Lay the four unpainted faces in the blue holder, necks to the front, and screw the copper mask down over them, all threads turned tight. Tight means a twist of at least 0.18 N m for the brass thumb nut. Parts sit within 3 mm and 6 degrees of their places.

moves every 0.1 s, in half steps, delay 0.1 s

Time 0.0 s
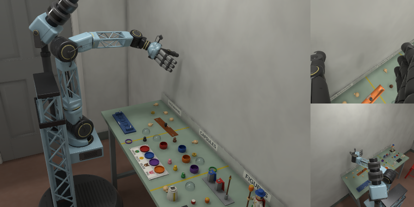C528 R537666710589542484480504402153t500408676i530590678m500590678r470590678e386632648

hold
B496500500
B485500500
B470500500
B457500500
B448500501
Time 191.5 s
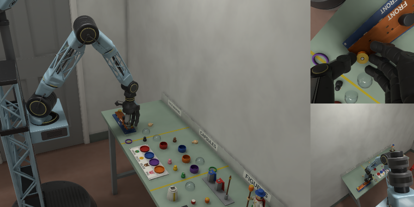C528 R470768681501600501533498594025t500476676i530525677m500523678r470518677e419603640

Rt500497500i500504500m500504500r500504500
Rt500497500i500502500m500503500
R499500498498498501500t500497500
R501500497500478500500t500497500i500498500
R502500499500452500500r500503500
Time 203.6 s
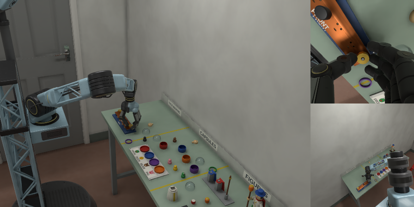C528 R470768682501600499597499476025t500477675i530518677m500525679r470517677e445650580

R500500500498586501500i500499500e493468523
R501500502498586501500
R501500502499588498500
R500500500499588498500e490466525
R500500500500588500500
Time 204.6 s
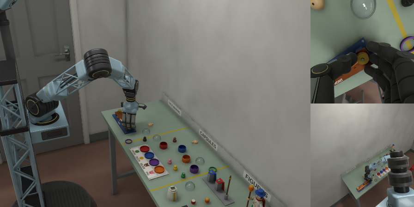C528 R472768681500600499469499405026t500478675i530517677m500527680r470516677e439631595

R492500502500594500500e485468533
R488500507501594502500e486468534
R483498515502594503500e484466543
R482498525504596502500m500491498e484466547
R483498534504590500500t500499500m500499499e486472546
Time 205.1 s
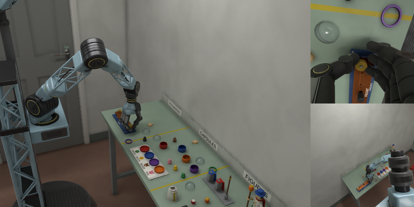C528 R473769676499600498408499461017t500482673i530517677m500522679r470519677e434621603

R486498542504578500500t500497501m500506501r500497500e491478543
R494502520501552502500i500501500m500507501e494486529
R497502499t500501500i500502500m500504501r500501500
R499502494501506502500t500500499m500504500
Rt500499499i500503500m500504500r500503500
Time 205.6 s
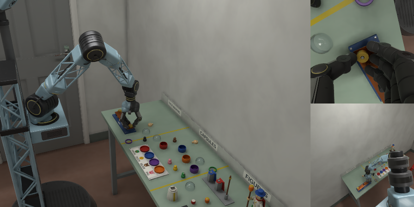C528 R471768682499600500400499506026t500477675i530518677m500526680r470517677e431616612

R500502496t500495500i500507500m500505499r500507500
Rt500494501i500507501m500504499r500508500
R499502498500498500500t500493501i500506501m500502499
R498500501500480500500t500497501i500504501m500498499r500504501
R498500504500454500500m500497500
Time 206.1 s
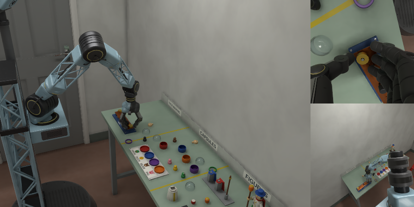C528 R471768681499600500400499505036t500471675i530525678m500530678r470525677e431616611

R499500503502434499500m500497500
R501500502502422499500r500501500
R501500502500416500500
R501500502500414500500
R499502503501414502500
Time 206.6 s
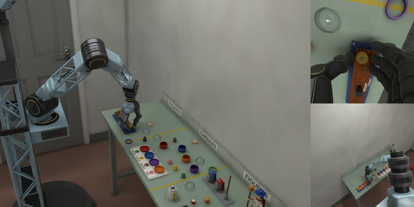C528 R471768682499600500419499442034t500471676i530527678m500527678r470527678e435622604

R498500501501414502500
R500500500500414500500
R498500501500416500500
R498502501500416500500
R501502502503414501500
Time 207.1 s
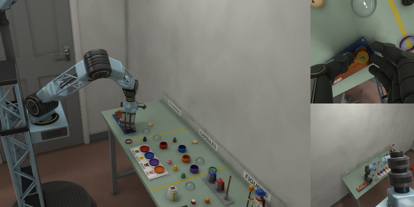C528 R471768682499600499486499401034t500471676i530527678m500527678r470527678e439632594

R500502500501414502500
R500502500500416500500i500499500m500499500r500499500e514540470
R498500501500424500500t500504500i500496500m500495500r500495500
R497500499500436500500
R500502500500460500500i500496500m500495500r500495500
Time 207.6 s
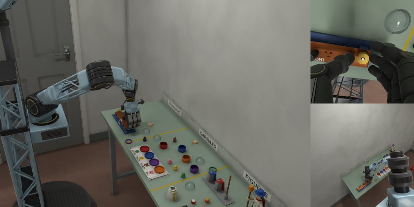C528 R471768682500600499558499418030t500472675i530525678m500525678r470525678e443641586

R501502502500484500500t500504500i500496500m500499500r500496500
R500500500t500504500r500497500
Ri500497500
Rt500501500i500501500m500497499
Rt500502499i500499500m500495499r500499500
R500502500500510500500t500505498i500498499m500494498r500497499
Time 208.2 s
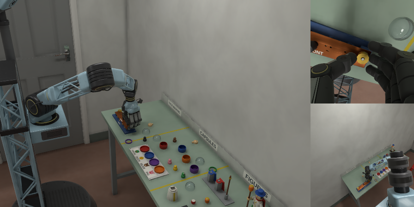C528 R471768682500600499567499426025t500476676i530520678m500524679r470520678e444643585

R500500500500534500500
R500500500500558500500t500506498i500497499m500494498r500497499
R500500500500576500500
R500500500498584501500
R500500500497586499500m500493499e490468530
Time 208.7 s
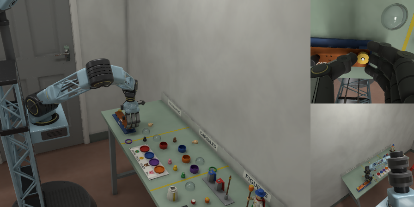C528 R471768682500600500535500406022t500478675i530518677m500523678r470517677e442639588

R500500500499588498500r500499500
R499500498500588500500m500492498
R497500499500588500500m500492498
R496500500500588500500m500490497
R493500504500590500500
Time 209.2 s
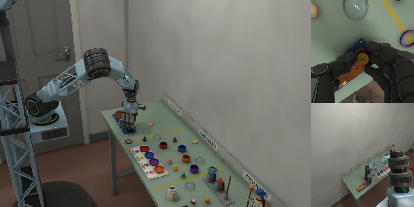C528 R472768681500600499456499410028t500477675i530517677m500528680r470516677e438629596

R488500507501590502500
R484498517502590503500t500504499i500499500
R482498525504592502500m500490497r500498500
R484498535504588500500t500501500m500496498r500498500
R487498543504580500500t500499500i500501500m500503500r500497500
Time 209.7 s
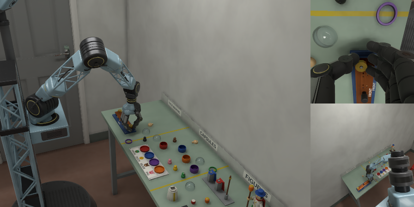C528 R472769676499600498405498470016t500482674i530517677m500521679r470520677e433619605

R495502519501562502500t500499500i500502500m500506502r500500499e494486529
R497504499503532501500t500501499i500503500m500504501r500502500e499496506
R499502494t500501499i500503500r500503500
R499502494501502502500t500500499m500504500r500503500
Rt500497499i500505500m500507500r500505500
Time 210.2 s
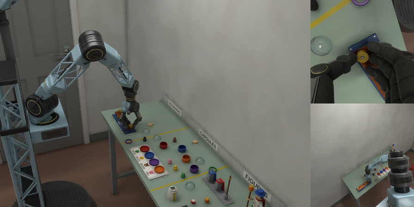C528 R471768682500600501401500512025t500477675i530519677m500525680r470518677e431615612

Rt500495501i500506501m500505500r500507501
R498502501t500493501i500506501m500503499
R499498503
R499484503t500498501m500500498r500502500
R498468501m500498499
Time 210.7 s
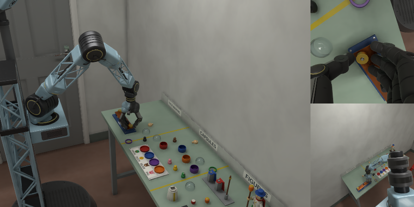C528 R471768681499600501401499513035t500471675i530525678m500530679r470526678e431616611

R500452500i500501500r500501500
R500446500
R500454500
R500468500
R500486500
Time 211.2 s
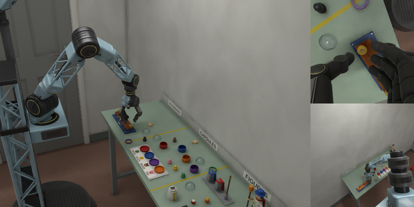C528 R471757681499600501401499513034t500471676i530527678m500528678r470527678e423610609

R500496500
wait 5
R502500499
hold
hold
hold
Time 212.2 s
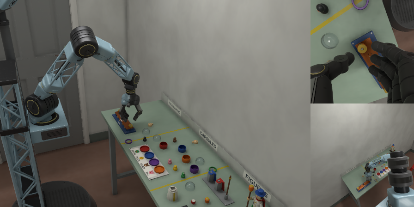C528 R471755681499600501401499513034t500471676i530527678m500528678r470527678e422610609

Rt500496502i500507502m500503502r500507502
Rt500480506i500532505m500520505r500526505
Rt500461506i500563499m500542505r500562500
Rt500446501i500576487m500550501r500577487
Rt500454496i500568476m500545495r500565480
Rt500469494r500536483
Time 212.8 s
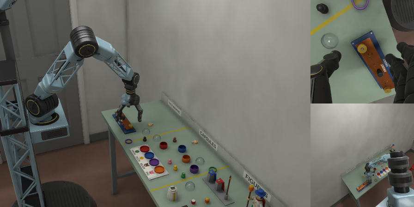C528 R471755681499600501401499513117t500431682i530593676m500571683r470592677e422610609

Rt500483494i500518488r500517489
Rt500490497i500508493r500512491
Rt500495498m500501500r500510492
R499502498500496500500t500502499i500503497m500496500
R497508499500490500500t500508500m500492500
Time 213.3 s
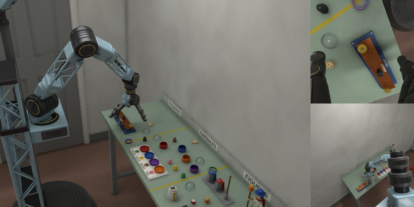C528 R471755681499600501401499512153t500407676i530624658m500590678r470623659e422610609

R498512501500486500500t500510500m500489500
R500512500499484498500t500510500m500489500
R499512498498484501500t500510500m500490500
R497512499498484501500t500508500m500489500
R500512500500484500500t500507499m500489500
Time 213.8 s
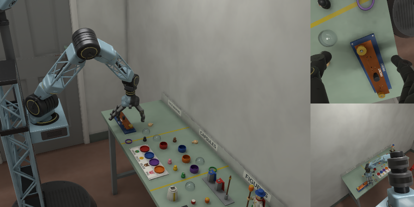C528 R470758681499600500400499499129t500422677i530625657m500574678r470624657e425612608

R498512501500484500500t500506499m500489500
R497512499500484500500t500506499m500489500
R499512498500484500500t500507500m500489500
R500512500500484500500t500508500m500489500
R500512500500484500500t500509500m500488500
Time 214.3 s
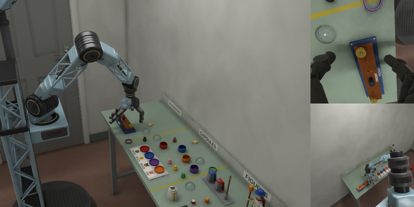C528 R470761681499600500401499483104t500430676i530625657m500558678r470624657e428615606

R498512501500484500500t500510500m500488497
R497512499500484500500t500509500m500488492
R499512498500484500500t500509500m500489487
R499512498500484500500t500509500m500490485
R498512501500484500500t500509500m500490489
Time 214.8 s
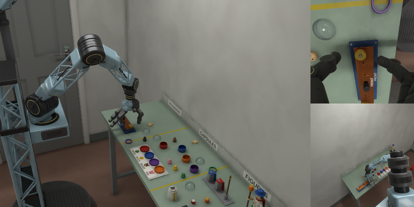C528 R470765681499600499405498468073t500442676i530625657m500539669r470624657e431618605

R498512501500484500500t500509497m500491494
R500512500500486500500t500511492m500497498
R499510498500492500500t500512487m500497499
R500510500500496500500t500511484
R500510500t500510488
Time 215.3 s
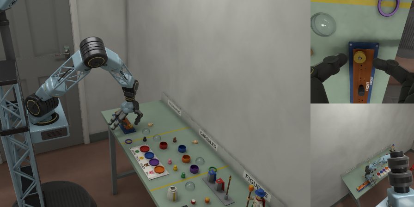C528 R470768681499600499409498458048t500459667i530625657m500530660r470624657e434621604

R500512500t500508494
R500512500t500498505i500498501m500496499r500499501
R500512500t500495504i500501500m500499500r500501500
R499510498t500498499
R499510498t500503496
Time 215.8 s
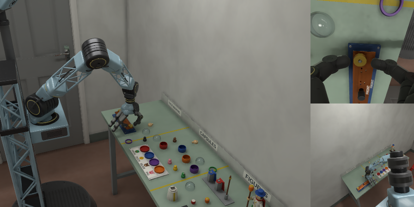C528 R470771681498600499410498457041t500463662i530624657m500527659r470625657e436622605

R500510500t500505497
hold
R500502500t500503499
Rt500503499
hold
Rt500501500r500501499
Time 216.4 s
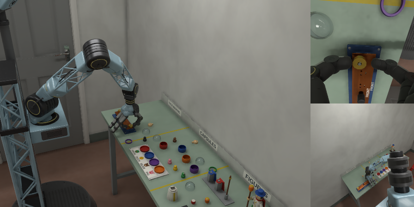C528 R470773680499600499410498457036t500469658i530625656m500528660r470624658e437623605

Rt500503500m500497500
Rt500501500i500499501
R501498502t500506498i500494505m500491497r500498501
Rt500510496i500493506m500485493r500495504
R500500500t500510496i500493506m500485493r500492507
Rt500510496i500492506m500490496r500493506
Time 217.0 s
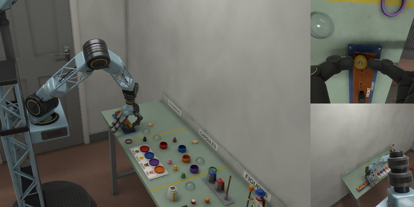C528 R470773681499600499410498457023t500473657i530620661m500518656r470617664e437623605

Rt500500501i500506495m500508504r500506495
R499504498m500510505r500506495
Rt500500501m500511505
R497504499i500503497m500505502r500505496
Rt500502501m500499500r500507493
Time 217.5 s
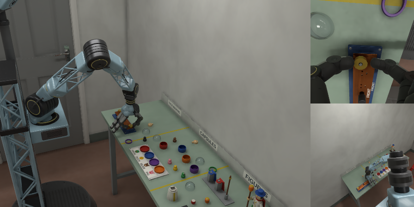C528 R470773681499600499410498457032t500472658i530624657m500527661r470617663e437624605

Rt500502500m500494499
Rm500494499
Rt500501499m500494499
R497502499t500500499m500494499
Rm500494500
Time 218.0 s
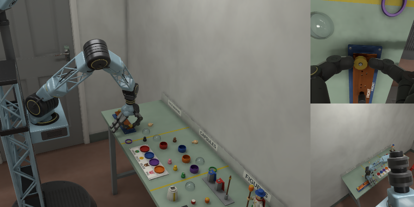C528 R470773681499600499410498457027t500472658i530624657m500522660r470619662e437624605

Rm500495500
Rt500504499i500499501m500495498r500505496
Rt500511496i500496504m500486492r500502498
Rt500517492i500493506m500478485r500498502
Rt500518491i500493506m500476484r500493505
R498500501500506500500t500519492i500492506m500475485r500492506
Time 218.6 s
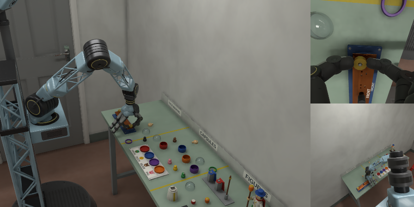C528 R470773681499600499410498457022t500473657i530622660m500517659r470619662e437624605

R498500501499516498500t500518492i500492506r500493505
R498498501499528498500i500492506r500492505
R497498502500536500500i500492505r500493505
R497500502500538500500i500492505r500493504
R498500501500538500500i500492505r500495503e497492514
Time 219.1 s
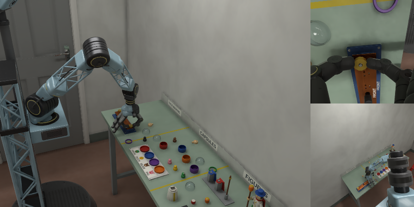C528 R470773681499600499403499475020t500474657i530610668m500517659r470608670e436622608

R499500503500536500500i500492505r500499500
R499500503500530500500i500492504r500498501
R498498501500520500500r500497501
R498500501500510500500
Ri500496501r500496502
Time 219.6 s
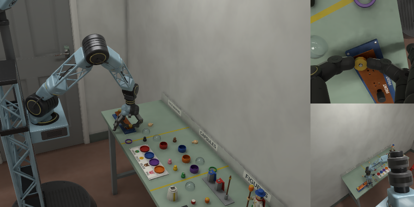C528 R470773681499600500400499503020t500474657i530598675m500517659r470603673e435619611

Ri500497501r500495502
hold
R499500503500506500500
R499500503500518500500
R499500503500526500500
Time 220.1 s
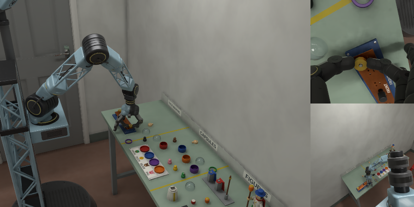C528 R470773681498600500400498506020t500474657i530595676m500517659r470596676e435619611

R501500502499528498500
R501500502497520499500
R501498502498510501500
hold
hold
